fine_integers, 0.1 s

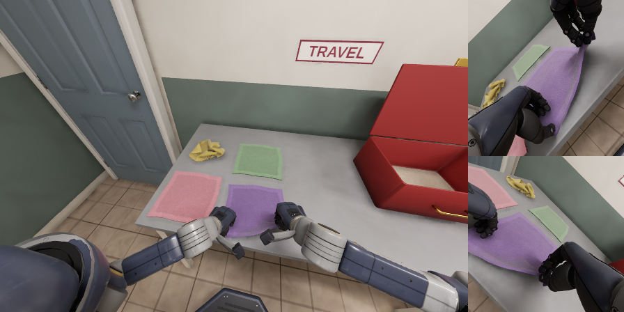R 378 -90 871, 8 2 -100, 97 23 8, 0, tips 14 39 125, 22 53 126, 5 52 125, -12 47 122, -27 49 110. L 347 88 817, 5 -1 -100, -97 25 -5, 25, tips 15 -26 124, 21 -67 125, 4 -65 125, -13 -65 122, -28 -67 109. Base. Head 12 43. Camera 113 17 1407, 72 15 -68, 20 -98 0
37756,-9022,87131,19147,24178,985,0,1431,3898,12486,2207,5323,12624,490,5229,12546,-1249,4655,12150,-2705,4890,10950,34707,8845,81748,-18993,24645,-614,2471,1451,-2647,12433,2085,-6742,12523,350,-6494,12507,-1274,-6467,12160,-2778,-6682,10898,0,0,0,2018,7438

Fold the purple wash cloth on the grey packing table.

37779,-9025,87121,19148,24181,977,0,2030,7563,10552,1900,3199,11619,508,4221,12024,-1249,4648,12151,-2706,4920,10948,34772,8931,81610,-18991,24635,-614,1717,1451,-3047,12433,2085,-6270,12554,350,-5994,12507,-1274,-5967,12160,-2778,-6182,10898,4,-5,0,2018,7438
